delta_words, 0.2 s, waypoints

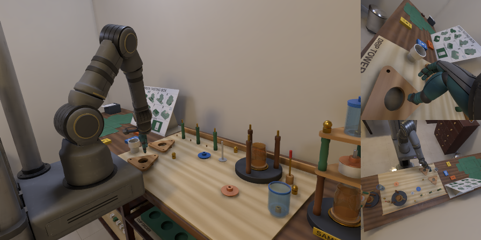R -202 418 951, 0 100 0, -18 0 98, 49, tips 12 9 105, 18 70 105, 3 70 105. Base. Camera 492, -2 30 95, 100 8 0

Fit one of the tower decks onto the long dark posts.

R left 4 down 8 near 1 close 6t500504500i500496500m500496500 B500500500
